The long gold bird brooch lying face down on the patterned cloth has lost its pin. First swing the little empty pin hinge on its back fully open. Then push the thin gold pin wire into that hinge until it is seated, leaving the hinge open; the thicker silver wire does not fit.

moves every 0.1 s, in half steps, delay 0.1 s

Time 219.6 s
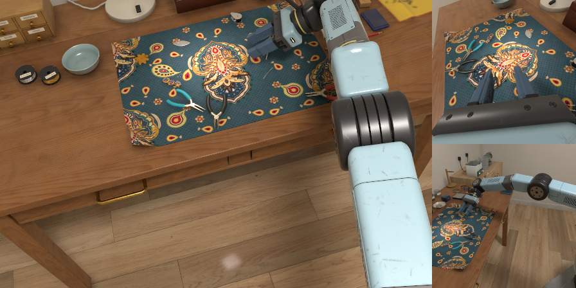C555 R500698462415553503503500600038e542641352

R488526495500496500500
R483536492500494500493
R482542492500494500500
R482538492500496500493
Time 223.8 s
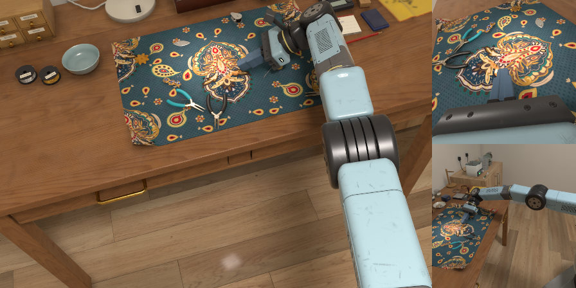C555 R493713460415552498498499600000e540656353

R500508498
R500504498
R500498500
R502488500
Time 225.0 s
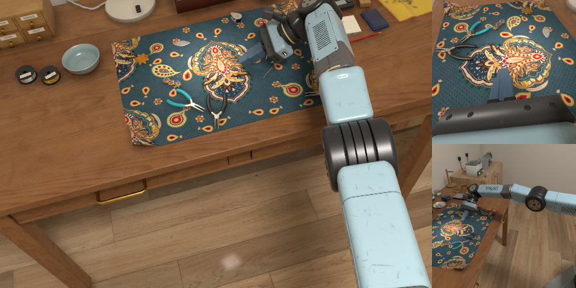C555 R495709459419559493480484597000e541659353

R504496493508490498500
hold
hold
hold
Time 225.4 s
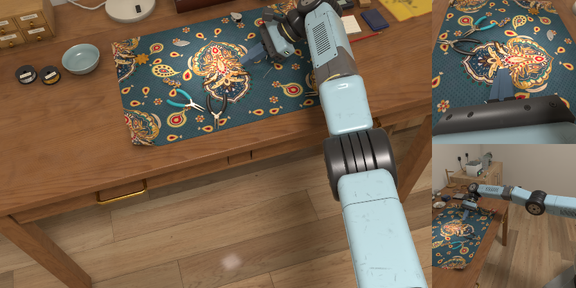C555 R496708458421561492474479594000e542666352

hold
hold
R499500502498506499500
R500502506493510498510
R500504506491512496506e481436507
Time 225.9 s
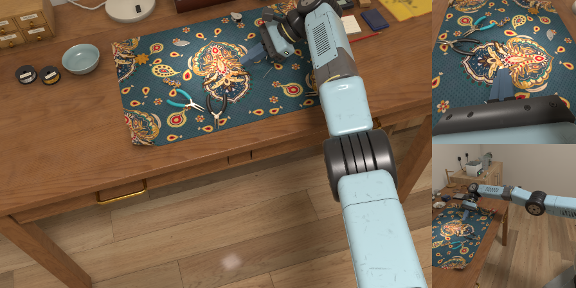C555 R496709458421561492475480595000e543669352

R498496500491512496500
R498500499491512496504
R500502500488514495500
R499506502484518494500
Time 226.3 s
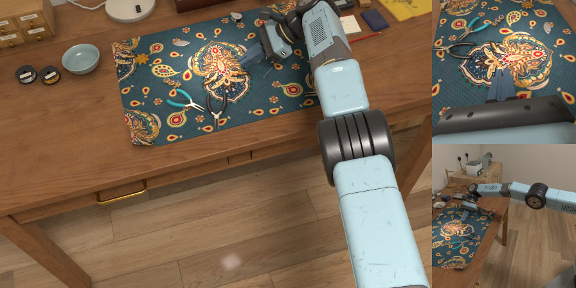C555 R495709459422562495483487598003e538653353

R496500501486516493500
R498502500488514495500
R498504500493510496500
R498504500
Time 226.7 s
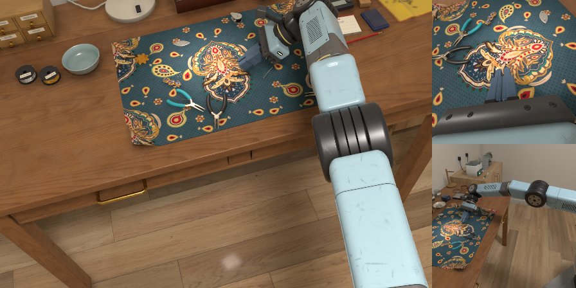C555 R494711459424565497495498600004e536648353

R496504501
R494502500
R492498500
R494498500
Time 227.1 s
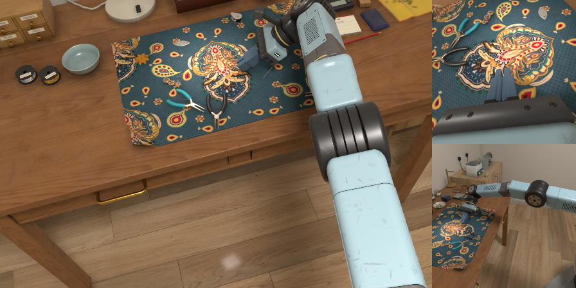C555 R493712460425566498496499600004e535648353

R496498499
hold
hold
R504496499
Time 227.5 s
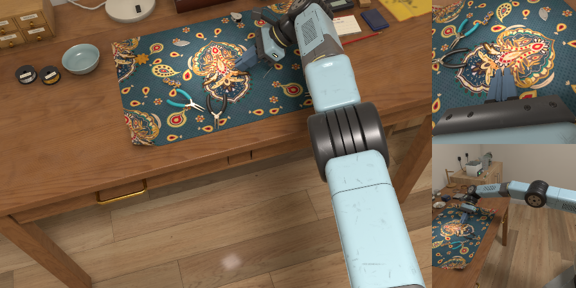C555 R492713460425566498496499600004e534649353

R504498499
R504500499
R502504500
R502504500
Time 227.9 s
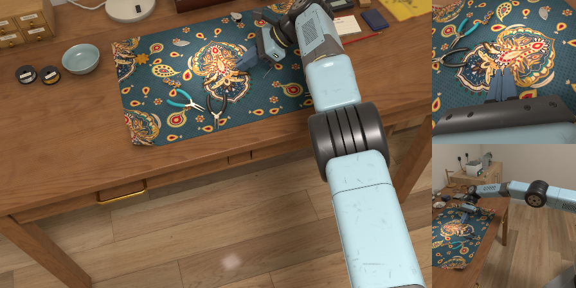C555 R493713459425566498496499600004e535649353

R500504500
R500504500500500500495
hold
hold
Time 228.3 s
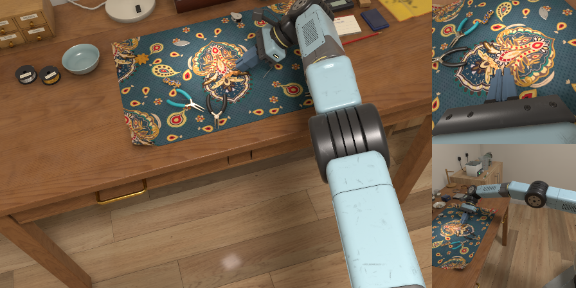C555 R493713460424565498496499600004e535650353

hold
hold
R501500498
R501494498
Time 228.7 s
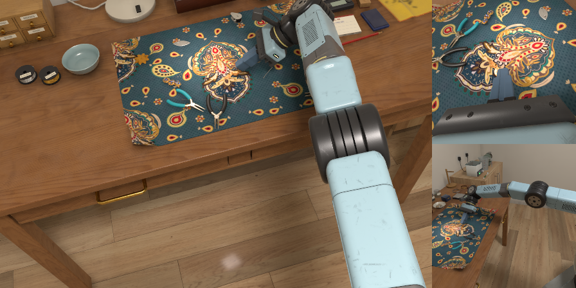C555 R493713460424565498496499600000e535650353

R500488498
R500484500
R500486500
R502492500
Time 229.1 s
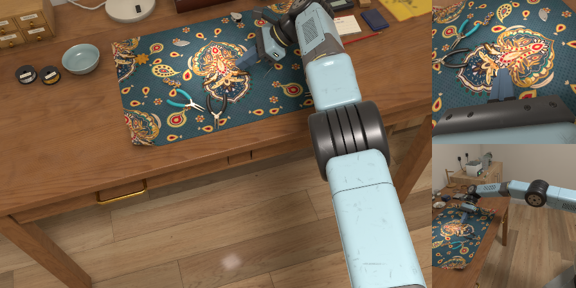C555 R493712459425566498496499600000e535648353

hold
hold
R502498500500500500510
R501498498500498500507
R503500495500496500500
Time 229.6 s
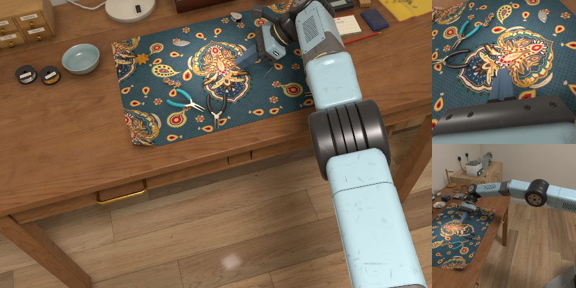C555 R493711459425566498496499600000e535647353

R503500497
R504502499
R502502500
R500502498
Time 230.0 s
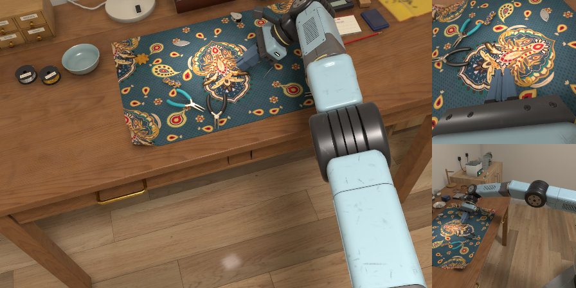C555 R493712459425566496495499600004e535649353

R495500497
R491498498
R491498496
R492498492
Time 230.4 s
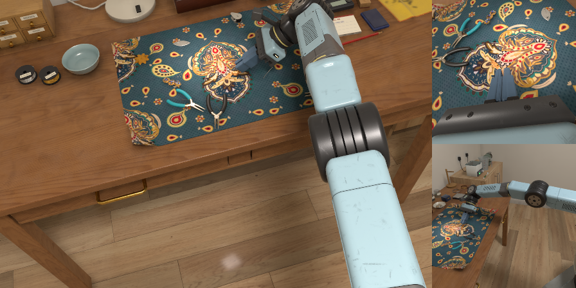C555 R492713459425566496495499600004e535649353

hold
R500496498
R505498503
R507496504
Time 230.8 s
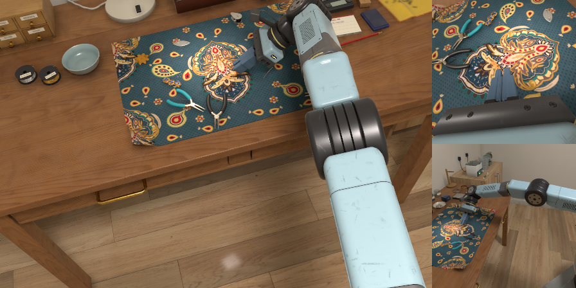C555 R491713458425566496495499600004e533646352

R507498504
R503498503
R502500501
R502502500
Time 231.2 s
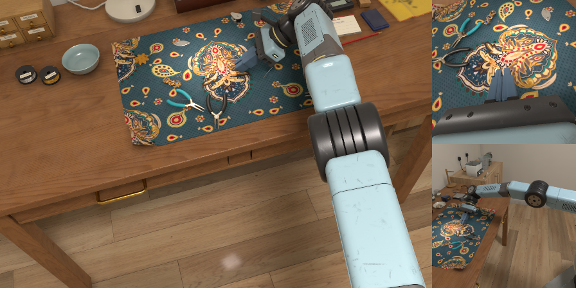C555 R492713459425566496495499600004e535649353

R502506500
R500506500
hold
hold
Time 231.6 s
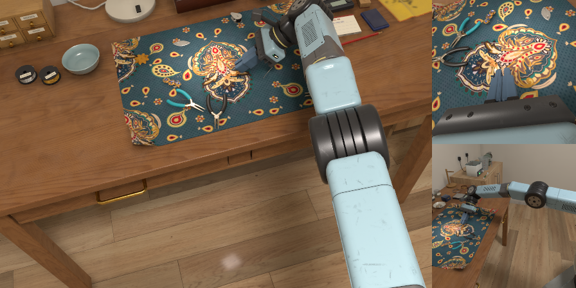C555 R492713459425565496495499600004e535650353

R502506500498500500500
R502508500498500499495
hold
hold
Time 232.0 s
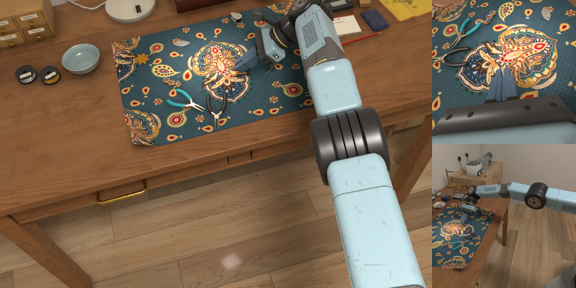C555 R492713459424565496494500600004e536652353

hold
hold
hold
hold
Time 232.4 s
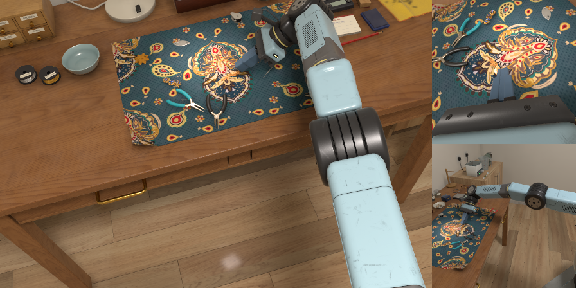C555 R492713459424565496494500600000e536652353

hold
hold
hold
hold
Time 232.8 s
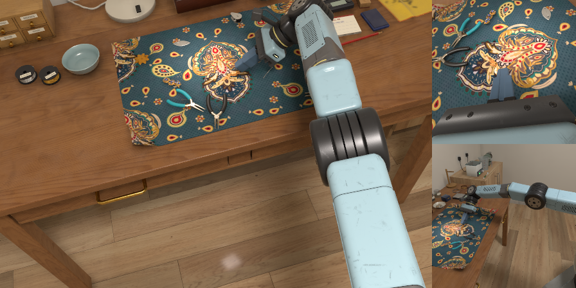C555 R492713459424565496494500600000e536652353

R500502500
R500498500500500498510
R500494500500500500508
R500490500
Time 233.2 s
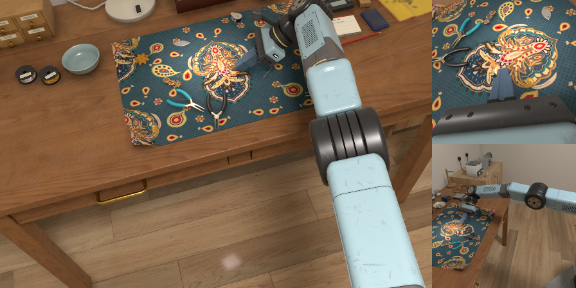C555 R492713459425566495494501600000e536652353

hold
R500494502
R500500502500502500500
R500502502
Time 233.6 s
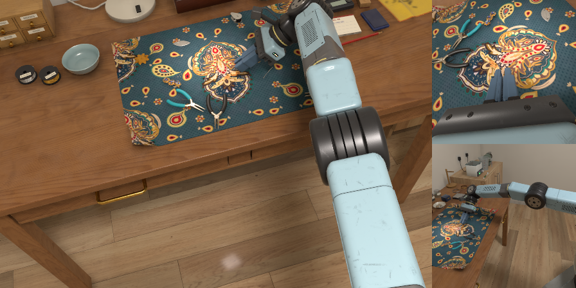C555 R492712459424565495494500600006e536652353

R500502500
hold
R501500498
R502500500500500500495
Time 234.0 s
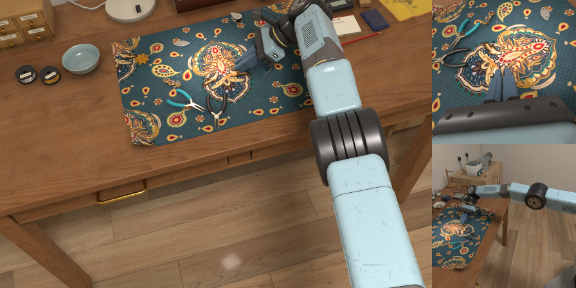C555 R492713459424565496495500600006e536653353

hold
hold
hold
hold
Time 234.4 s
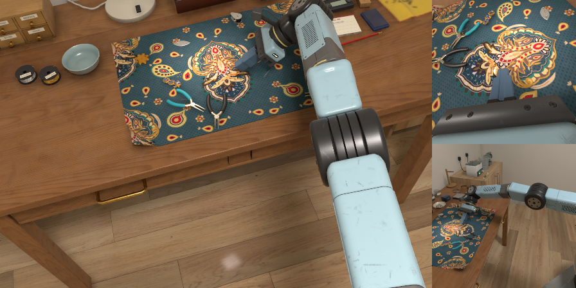C555 R492713459424565496495500600000e536653353

hold
R500498498
hold
hold
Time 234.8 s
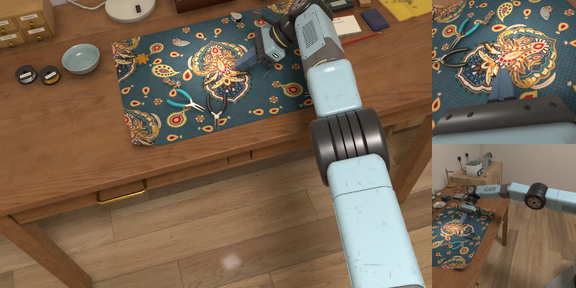C555 R492713459424565496495500600000e536652353

hold
hold
R500496500
hold
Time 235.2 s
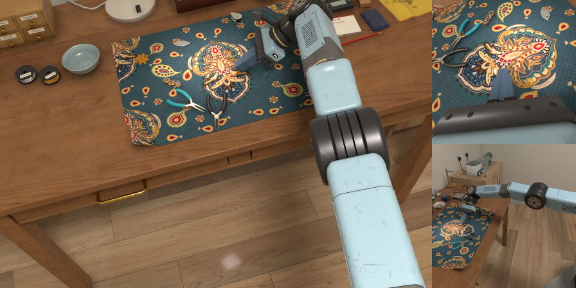C555 R492713459424565496495500600000e535652353

hold
R502496500
R502494500
hold
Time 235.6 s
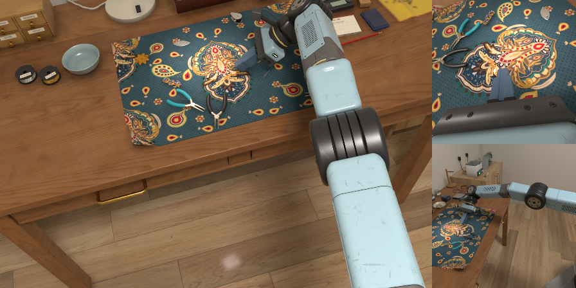C555 R492713459424565496495500600000e535652353

R500492500
R500490500
R500488500
hold
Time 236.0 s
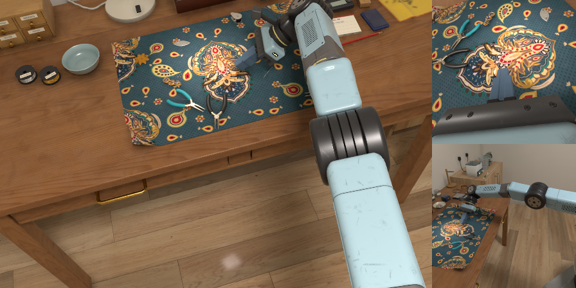C555 R492712459424565496495500600000e536651353

R501494498
R501496498
hold
hold
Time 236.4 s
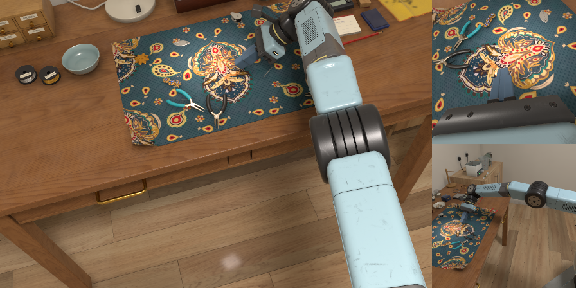C555 R492711459424565496495500600000e535650353

hold
R500498500500500500507
hold
hold
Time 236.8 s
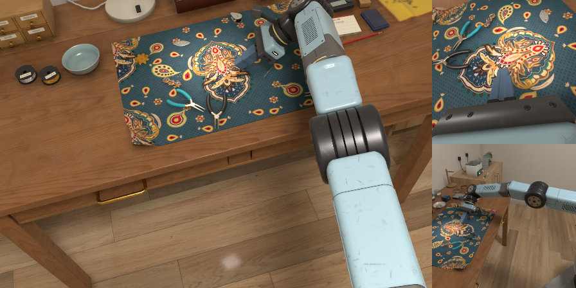C555 R492711459424565496495500600000e535650353

R502496500
R502496500500500500495
hold
hold
hold
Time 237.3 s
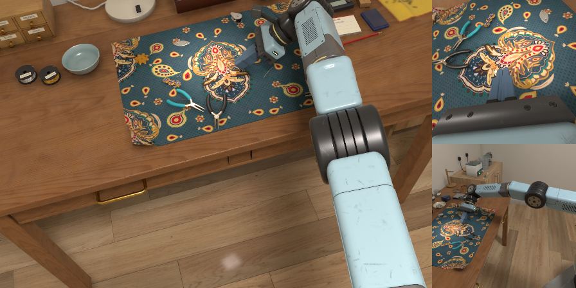C555 R492711459424565496495500600000e535650353

hold
hold
R500498500500500500510
R500498500500500500508
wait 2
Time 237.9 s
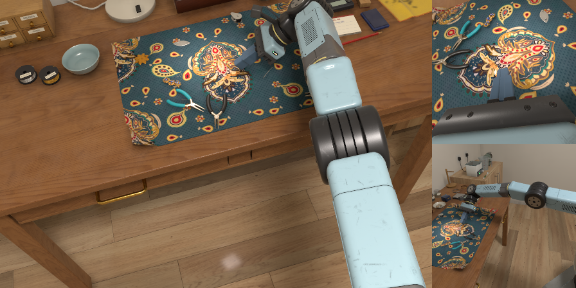C555 R492712459425565496495501600000e535651353

hold
hold
R501496498502500500497
hold
R500496500500500500500
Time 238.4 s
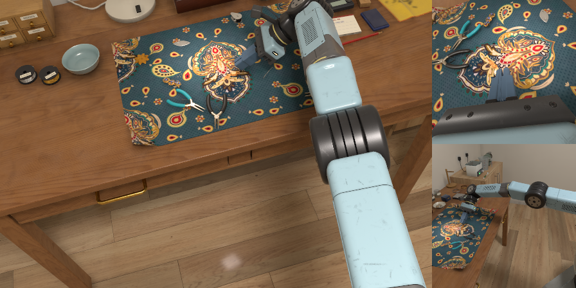C555 R492711459425566496495500600000e535650353

R500498500
hold
hold
hold
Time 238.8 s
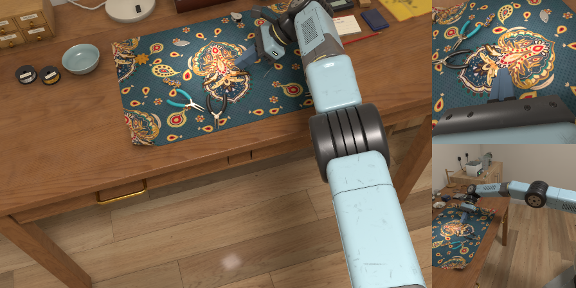C555 R492711459425566496495500600000e535649353

hold
R502496500500500500508
hold
hold
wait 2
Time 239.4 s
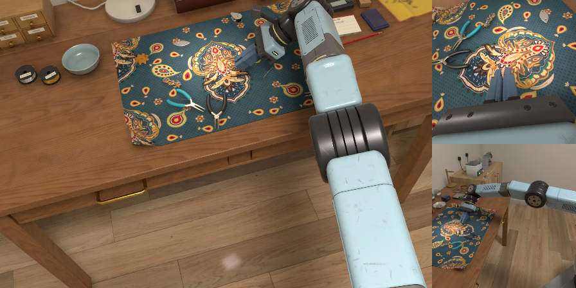C555 R492711459425566496495500600006e535649353

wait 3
R500498500500500500504
R500498500500500500504
R502498500500500500504
R502496500500500500497
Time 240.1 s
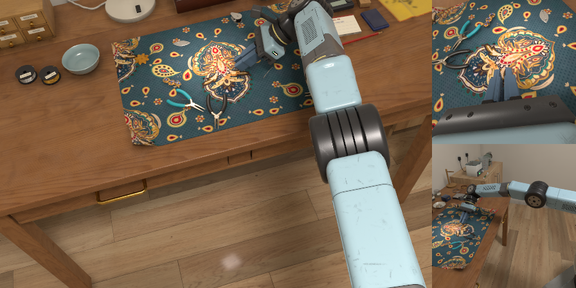C555 R492711459425566496495500600010e535650353

hold
hold
hold
hold
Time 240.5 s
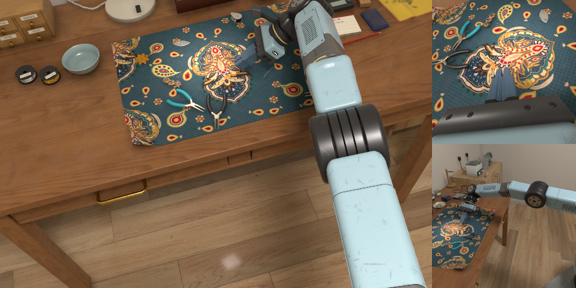C555 R492711459425566496495500600003e535650353

hold
R501498498500500508504
R503496497500500515505
R506496499499502521500
R506496499500502525503
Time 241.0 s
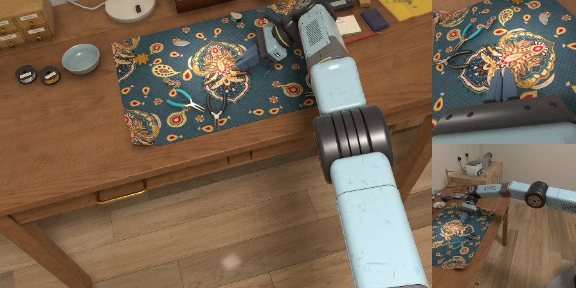C555 R493711459420560496495500600006e537651353

R505498497500502525500
R505496497499502519500
R501500498499500511500
R500504500
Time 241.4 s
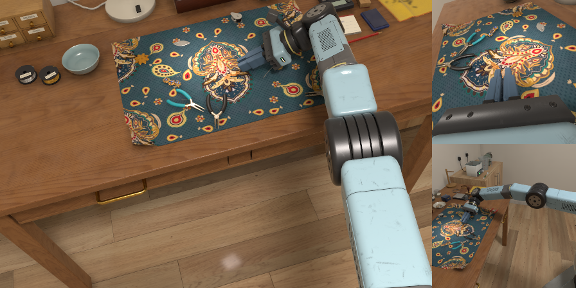C555 R494711459412547497497500600007e541654353

R498504500
R498500500
R497500497
R496498491
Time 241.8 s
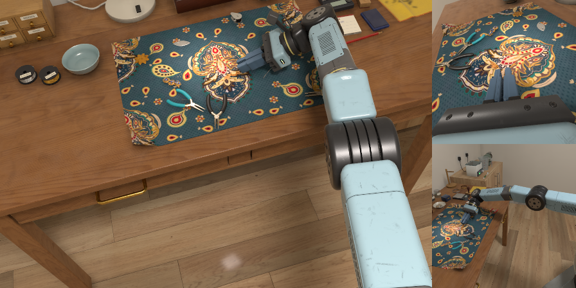C555 R493713459412547497497500600007e542658353

R493496487
R490496486
R490498486e481464499
R493496487
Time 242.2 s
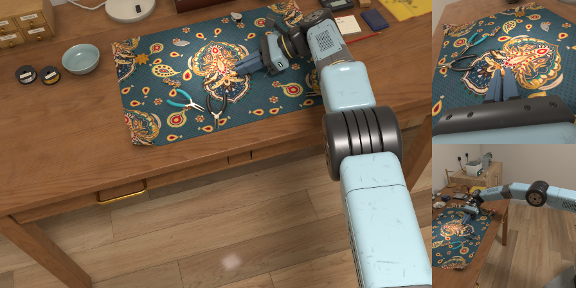C555 R491712456412547497497500600007e540650353

R496498493
R499496496
R502496500
R509492504500500500509
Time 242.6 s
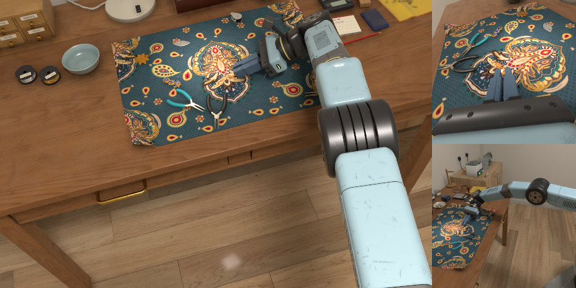C555 R490712455412547497497500600007e538646353

R520490505
R526486504
R519488503
hold
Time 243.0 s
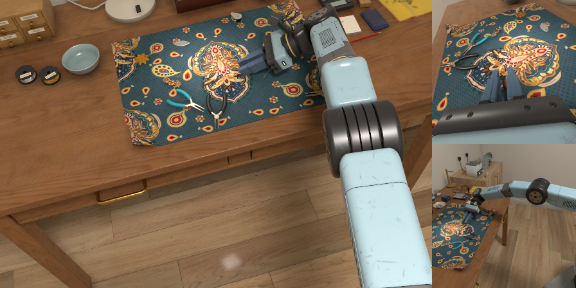C555 R494711456412547497497500600016e540647353

hold
hold
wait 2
R496498509500500500493
R494500516500500500492
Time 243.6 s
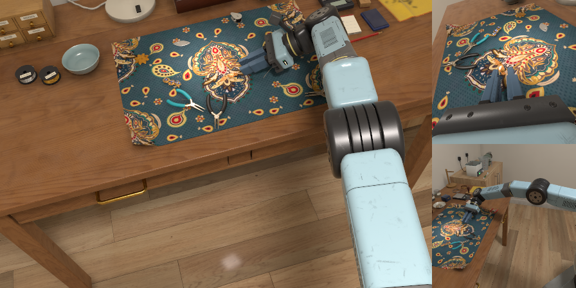C555 R494711456412547497497500600016e540647353

R493504512
R495502505
R496504501
R498504500
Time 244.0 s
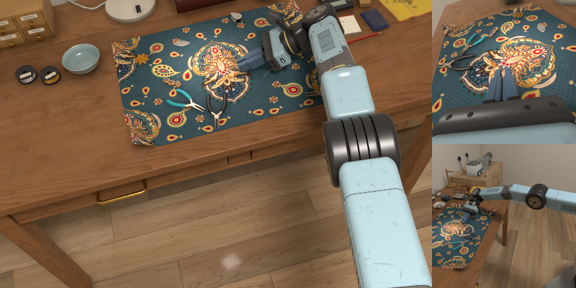C555 R493711459412547497497500600006e541656353

R498502500
R500502498
R501500496
R502498493
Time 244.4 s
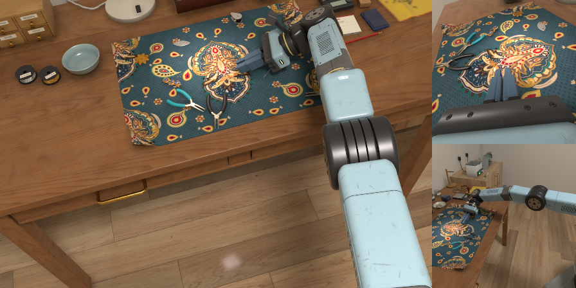C555 R493713459412547497497500600006e541657353

R502498491
R501498489
R499498490
R500498492
